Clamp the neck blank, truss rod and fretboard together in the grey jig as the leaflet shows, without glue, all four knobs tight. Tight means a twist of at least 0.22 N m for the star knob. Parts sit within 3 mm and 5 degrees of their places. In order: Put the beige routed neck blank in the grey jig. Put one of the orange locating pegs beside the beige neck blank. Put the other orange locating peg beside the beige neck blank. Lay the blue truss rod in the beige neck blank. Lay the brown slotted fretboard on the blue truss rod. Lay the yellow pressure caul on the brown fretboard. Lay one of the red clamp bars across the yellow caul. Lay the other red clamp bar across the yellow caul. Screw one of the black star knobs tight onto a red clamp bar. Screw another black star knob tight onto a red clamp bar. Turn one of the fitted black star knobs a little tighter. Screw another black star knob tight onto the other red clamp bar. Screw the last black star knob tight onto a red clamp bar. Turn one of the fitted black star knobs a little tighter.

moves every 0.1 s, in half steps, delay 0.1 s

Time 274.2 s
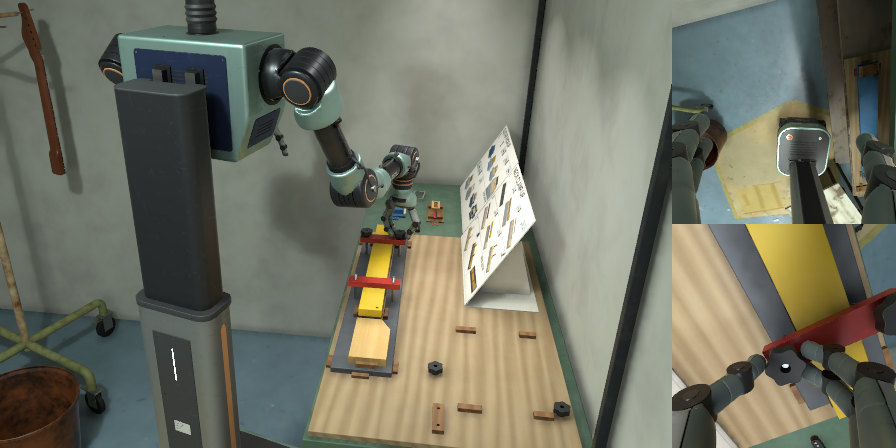C525 R547711672500600500415500553029t500476646i512522647m488522647e510647601 L441667737500600500591500459126t500575645i512426647m488426647e407634669

Rt500503499i500498500m500497499
Rt500514495i500490497m500488496
Rt500522490i500483494m500480493
R496500498500502500500
R496500498500530500500t500521491i500483494
R496500498500570500500
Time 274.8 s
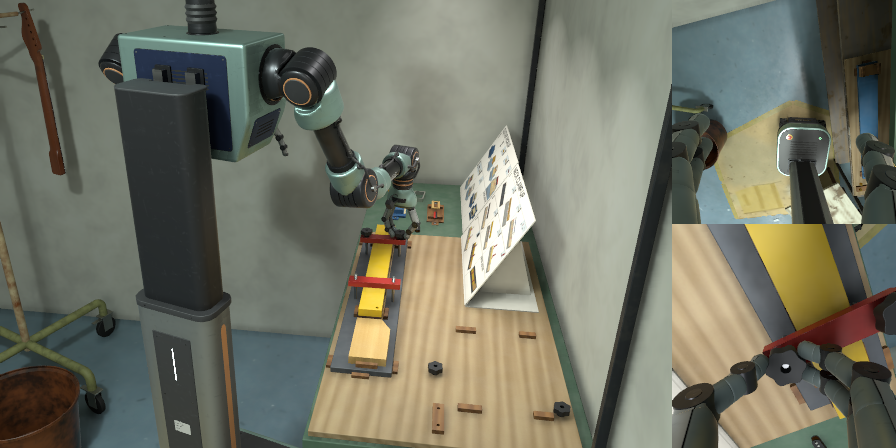C525 R547711672500600500417500555025t500479645i512520647m488521647e510647601 L441667737500600500591500459126t500575645i512426647m488426647e407634669

R496500498502596499500t500523490i500482493m500480492
R496500498500606497500t500521491i500484494m500481493
R496500498499606498500
R496500498500604500500
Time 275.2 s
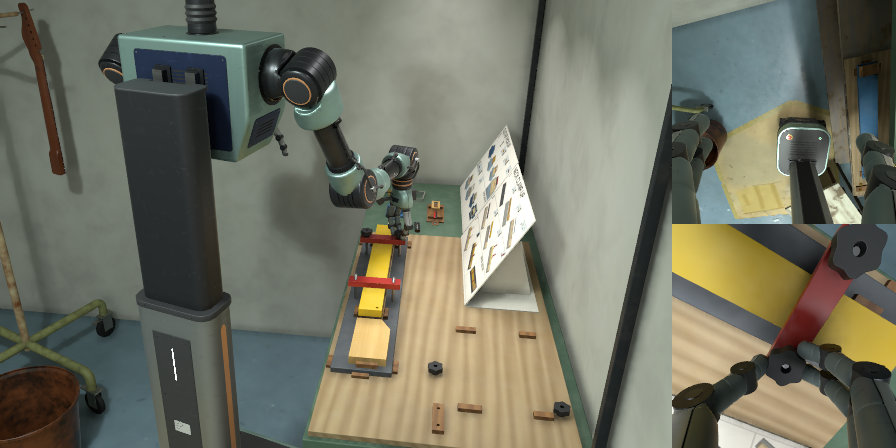C525 R547711672500600500480500598025t500479645i512520647m488521647e509648601 L441666737500600500591500459126t500575645i512426647m488426647e407634669

R497500500500604500500
R497500500500606500500
R496500501500608500500
R497500500500604500500
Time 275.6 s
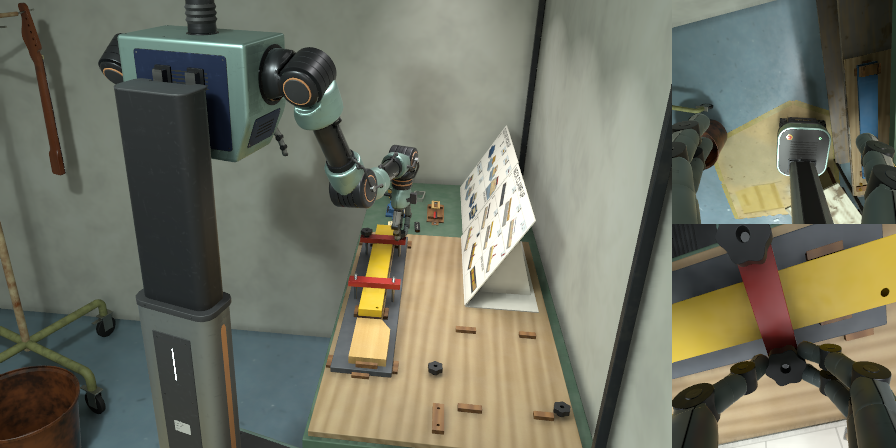C525 R547711672500600500553500585025t500479645i512520646m488521647e509647602 L441666737500600500591500459126t500575645i512426647m488426647e407634669

R497500500500606500500
R497500500500606500500
R497500500499606498500
R497500500499604498500
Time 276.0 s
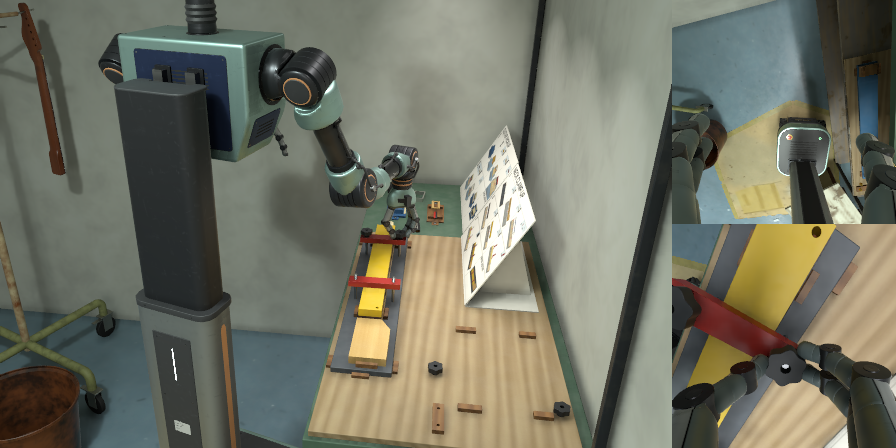C525 R547711673500600500597500524025t500479645i512520646m488521647e509647602 L441667737500600500591500459126t500575645i512426647m488426647e407634669

R497500500502598499500t500522491i500483494
R497500500502586499500t500525489i500481493m500479492
R499500498500558500500t500527487i500479491m500476491
R497500497500528500500t500529486i500479491m500474490
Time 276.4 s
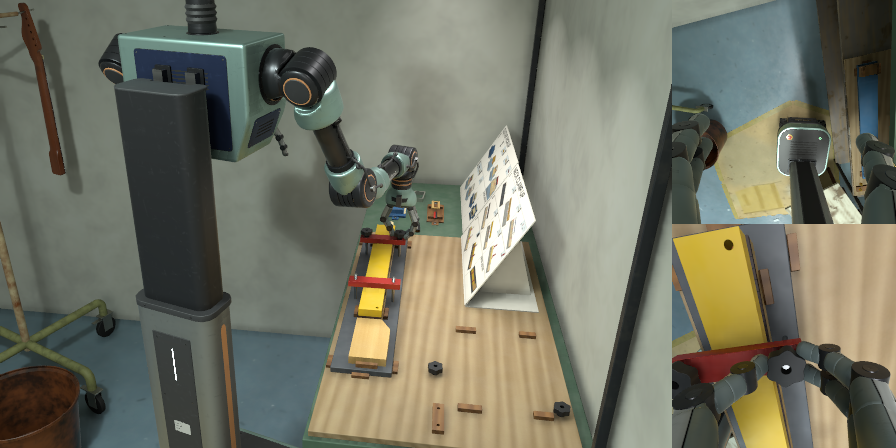C525 R547711674500600500594500466023t500479645i512517646m488522647e509647602 L441667737500600500591500459126t500575645i512426647m488426647e407634669

Ri500481492m500473489
Ri500482492
Rt500526488i500484493m500475490
R495496494t500512496i500493498m500488497
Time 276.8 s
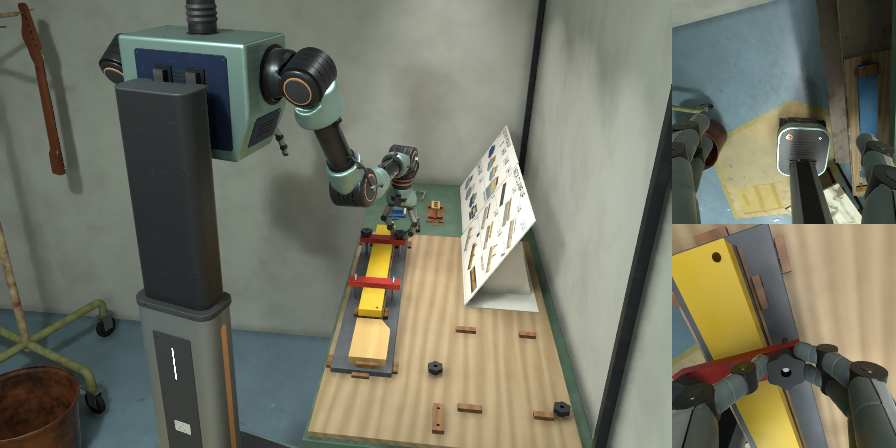C525 R547711674500600500593500463023t500479645i512517646m488522647e509647602 L441667737500600500591500459126t500575645i512426647m488426647e407634669

R495492494t500499500i500501500m500500501
R495484494t500498500i500502500m500502500
R495474494t500497499i500502499m500502499
R495466494t500497499i500502499m500503499
